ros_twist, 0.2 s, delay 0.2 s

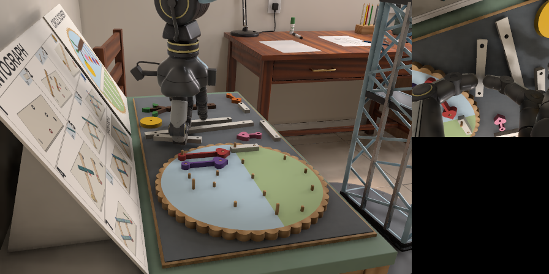R 695 164 789, -1 -5 -100, -41 -91 5, 7, tips 0 -16 158, 30 114 165, 0 14 160, -30 113 167. Camera 882 869 1123, -29 -86 -42, -95 31 2

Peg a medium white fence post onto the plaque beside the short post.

twist: {linear: {x: 0.001, y: 0.001, z: 0.005}, angular: {x: 0.00, y: 0.00, z: 0.00}}
gripper: {position: 0.000}
thumb: {thumb_x: 0.000, thumb_y: 0.000, thumb_z: 0.000}
index: {index_x: 0.000, index_y: 0.000, index_z: 0.000}
middle: {middle_x: 0.000, middle_y: 0.000, middle_z: 0.000}
ring: {ring_x: 0.000, ring_y: 0.000, ring_z: 0.000}
